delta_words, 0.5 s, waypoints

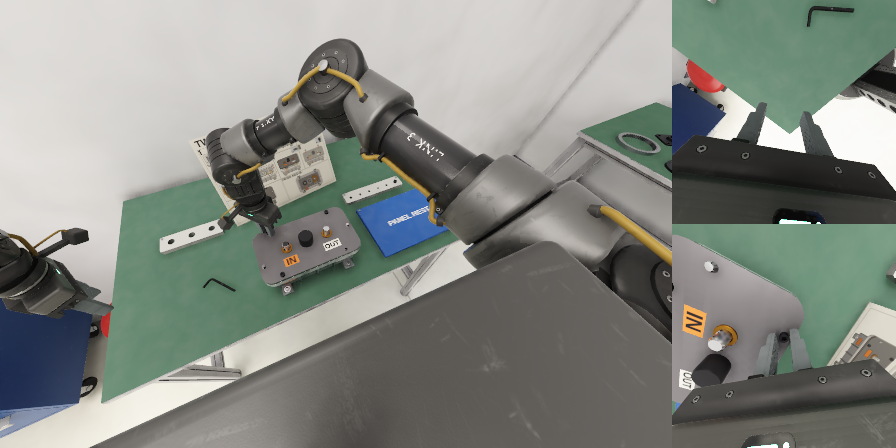R -204 560 363, 1 100 0, -90 0 44, 18. L -496 474 133, 1 100 0, 81 0 -58, 48. Base. Camera 666, 0 82 57, 100 0 0

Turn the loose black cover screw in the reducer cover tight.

R right 0 ccw 3 close 18 L right 0 tipaway 0
